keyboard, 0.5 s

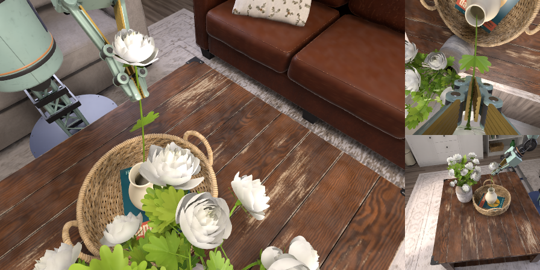R -139 304 316, 33 73 -60, 72 21 66, 2. Base. Camera 780, -3 83 56, 100 4 0

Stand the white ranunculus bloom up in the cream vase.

> a10 f92 s10 x2
